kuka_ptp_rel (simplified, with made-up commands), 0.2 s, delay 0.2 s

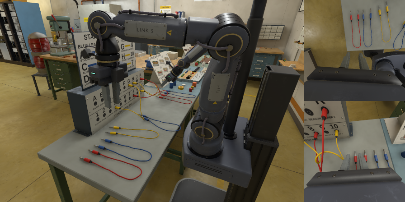R joints -11 6 -29 126 -6 4 -18, 460 -316 121, 65 0 -76, 0 -100 0, 26. L joints -3 -3 -19 82 -20 94 -27, 341 419 313, 0 1 -100, -15 -99 -1, 26. Torso joints 524. Base. Camera 19 797 544, 39 -81 -43, -90 -44 1

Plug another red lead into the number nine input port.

R: PTP_REL {A1 4.54, A2 1.60, A3 4.08, A4 0.33, A5 -1.06, A6 -2.36, A7 0.60}
